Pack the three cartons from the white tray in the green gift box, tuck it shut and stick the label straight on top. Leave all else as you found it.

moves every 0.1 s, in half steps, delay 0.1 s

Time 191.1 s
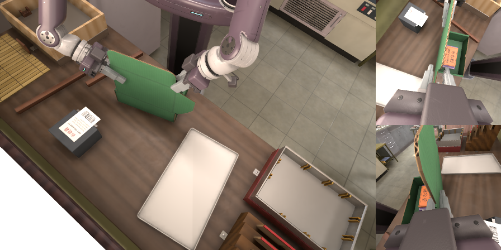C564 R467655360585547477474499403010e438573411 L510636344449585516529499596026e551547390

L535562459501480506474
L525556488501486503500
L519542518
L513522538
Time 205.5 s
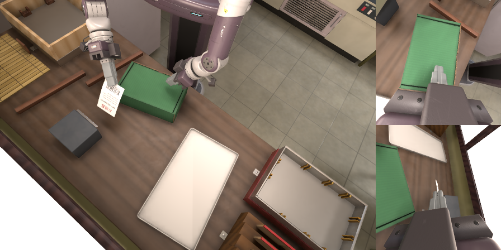C564 R458655352525555420463430440000e453559423 L504670372447582519533499594000e543558386

R590502566499480497500e533490508 L496498471
R591502565501480498500e534494506 L493498454e498508492
R587500564500482500500 L492496444
R572500554500484500500 L493496449500498500500
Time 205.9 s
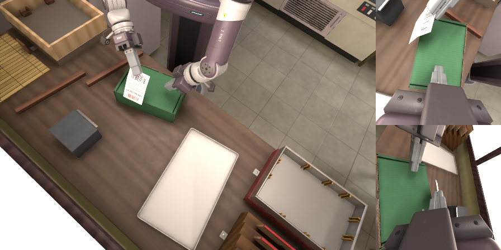C564 R479655367537555425472430434000e460556425 L502670365447582520533499594000e543559384

R552500541501488498500 L496496463
R530500523501492498500 L496498481
hold
R502498504
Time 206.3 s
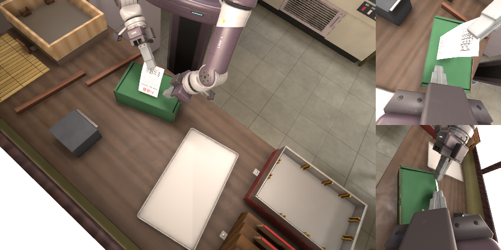C564 R489655374542555428477430432000e465555427 L502669358447582519533499595000e543562381

R501498503
hold
hold
R501500503 L501498503
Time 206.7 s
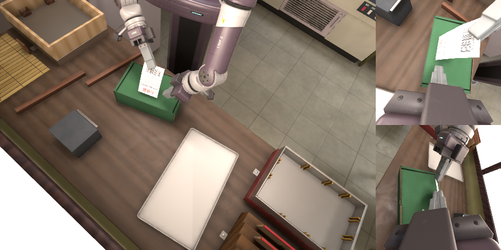C564 R489655374542555428477430432000e465555427 L501669358446582519532499595000e543562381

L499496504
hold
hold
R501498503
hold
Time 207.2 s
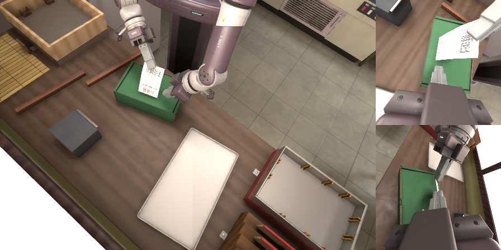C564 R489655374543555428477430432000e465555427 L501669358446582519532499595000e543562381

R502508508 L489500505
R503524517500502500500 L470502511
R504538522 L454504517
R506546523 L444506522500502500500
R506552523 L438508523
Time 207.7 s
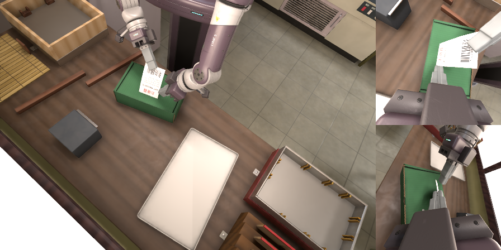C564 R489660377542555428476430432000e466559424 L496670360447582519533499595000e539563382

R505552521 L439510521
R505546513 L452518518
R503536507 L471530514
R501522506 L485534507
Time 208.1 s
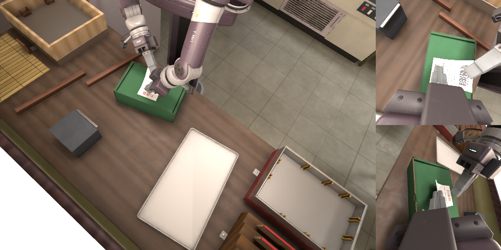C564 R490671380542555428476430433000e466570419 L484673364447583520534499594000e531565384

R501508503 L496528502
L502516501
hold
hold
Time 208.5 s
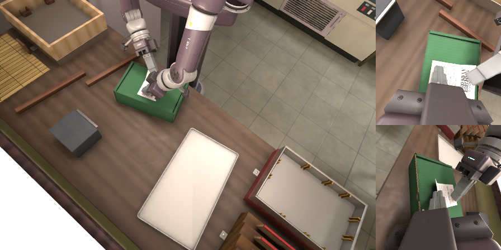C564 R490674380542555428476430433000e466573418 L482678365447582520534499594000e529570383

R502500501500500500514
hold
hold
hold
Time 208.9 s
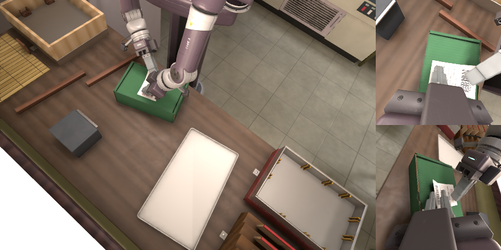C564 R490674381542555428476430433014e466574418 L482678365446582520534499594000e529570383

hold
hold
R500496500
R497492505
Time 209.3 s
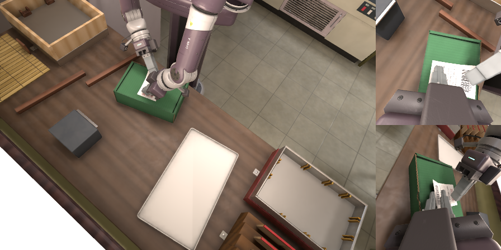C564 R491674381542555428476430433014e466574418 L482678365446582520534499594000e529570383

R492486512
R485480519
R478478526
R458476529 L502498504
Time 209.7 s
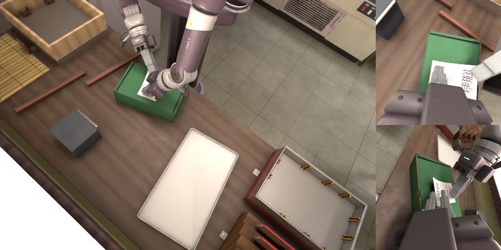C564 R488671383542555428476430433014e464571419 L482678365446582520534499594000e529570383

R438476530 L504484508
R425476529 L512480532
R424476530 L519486557
R433480527 L518502551
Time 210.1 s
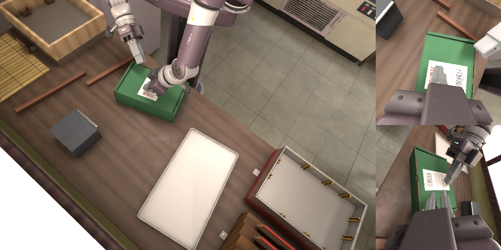C564 R475666389542555428476430433014e450566426 L483676369447582520533499594000e529567384

R445484520 L509516526
R467490509 L504518508
R486498503 L502514501
R500500500 L503506499
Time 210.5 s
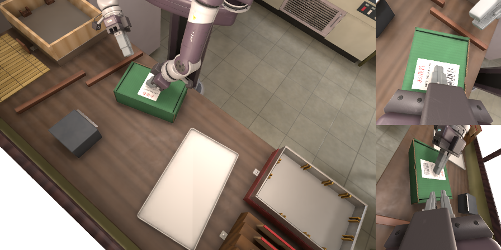C564 R465663393542555428476430433014e439563433 L485678374447582520533499594000e529566386

hold
L503494502
L504482508
L511478530
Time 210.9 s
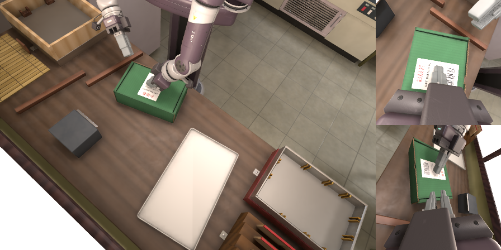C564 R465664393542555428476430433014e439563433 L485677374447582520533499594000e529566386

L522488556
L518504551
L509520526
L503522507
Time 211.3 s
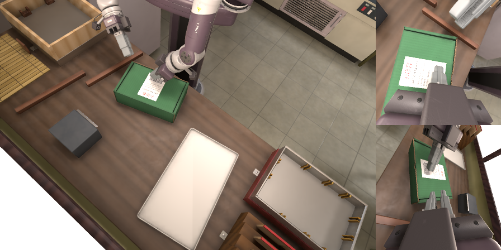C564 R465663393542555428476430433014e439563433 L488676383447582519533499594000e530562389

L502514501
L502506501
hold
hold
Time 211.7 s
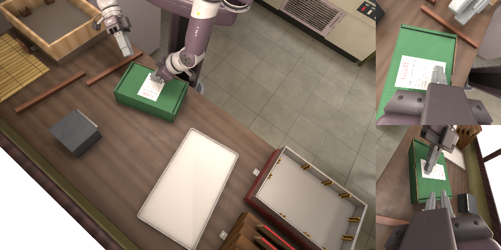C564 R465664393542555428476430433014e439563433 L488678383446582520533499594000e530564389

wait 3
R501498498
hold
hold
R502498501
hold
R499496502500500500507 L500498500
R492492504 L503478499
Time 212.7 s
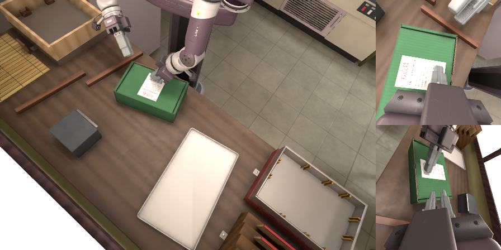C564 R465663393542555428476430433014e439563433 L488678383446582520533499594000e530565389

R487486505500500500512 L511456498
R483482510 L536442493
R482480512500500500513 L562442487500500500532
R479478510 L581448480
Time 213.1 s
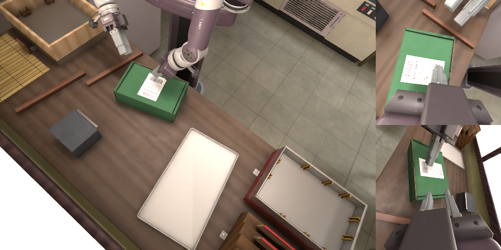C564 R462661394542555428476430433031e438560436 L491671382447582519533499594000e533558391

R477478509500500500509 L591454477500502500540
R478482507 L593456477501502498520
R481484506500500500507 L588458480501500498520
R485484507 L571468485
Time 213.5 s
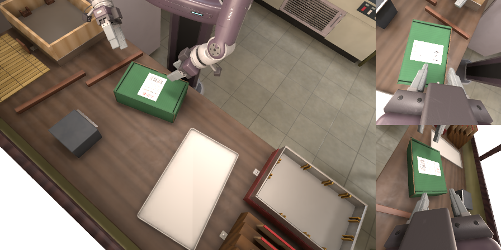C564 R457657395542555428476430433053e436556441 L509661377447582520533499594051e548549392

R488486507 L550478491
R494494505 L525488495
hold
hold
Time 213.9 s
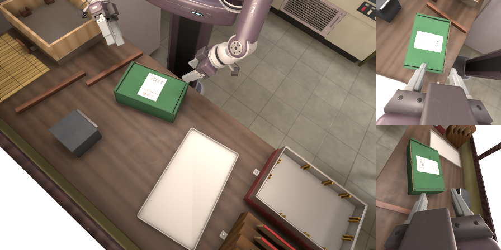C564 R454655396542555428476430433060e435554443 L520655374447582519533499594060e555546394

hold
R502498501
hold
hold
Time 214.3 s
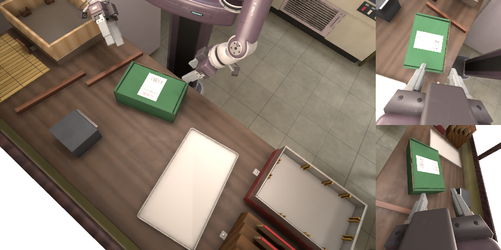C564 R454655396542555428476430433060e435554443 L520656374447582520533499594060e555546394

hold
hold
hold
hold
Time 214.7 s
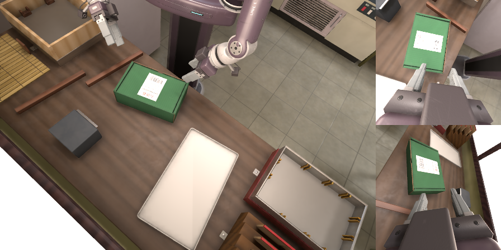C564 R454655396542555428476430433060e435554443 L520656374447582520533499594060e555546394

hold
hold
hold
hold
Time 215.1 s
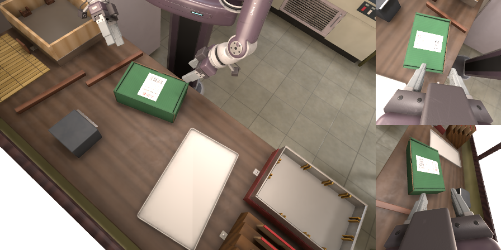C564 R454655396542555428476430433060e435554443 L520656374447582520533499594060e555546394

done
